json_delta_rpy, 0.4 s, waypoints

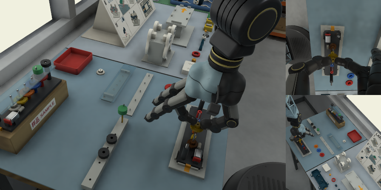R 539 168 73, 5 0 -100, 100 -6 5, 6, tips 0 -17 158, 30 112 167, 0 13 160, -30 111 168. Camera 595 589 502, 15 -74 -66, -96 -26 8

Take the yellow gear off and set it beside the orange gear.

{"arm": {"position": {"x": 0.3, "y": -1.0, "z": 2.6}, "rotation": {"roll": -0.2, "pitch": 0.0, "yaw": 0.2}, "grip": 0.00, "thumb": {"thumb_x": 0.0, "thumb_y": 2.0, "thumb_z": -1.0}, "index": {"index_x": 0.0, "index_y": -0.3, "index_z": 0.1}, "middle": {"middle_x": 0.0, "middle_y": -2.2, "middle_z": -1.6}, "ring": {"ring_x": 0.0, "ring_y": -1.0, "ring_z": 0.0}}}
